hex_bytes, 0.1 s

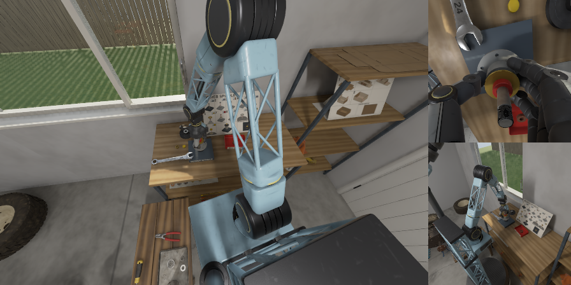R -96 742 561, 1 100 3, 12 -3 99, 46, tips 0 -33 175, 30 20 177, 0 37 179, -30 19 177. Camera 855, 0 80 60, 100 0 0

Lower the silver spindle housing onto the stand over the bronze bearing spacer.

800800800800800800B0D8007BE80D80081A80080084D80D80081A800
